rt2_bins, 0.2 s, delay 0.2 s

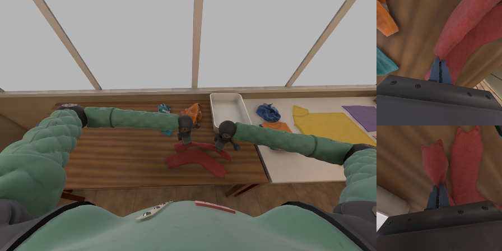R 500 -195 82, 0 0 -100, -83 56 0, 4. L 539 17 81, 0 0 -100, -96 -29 0, 3. Base. Head 0 52. Camera 138 -2 794, 61 0 -79, 0 -100 0

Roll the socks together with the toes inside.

0 112 137 125 126 128 127 242 113 137 125 128 128 125 254 128 128 128 128 128
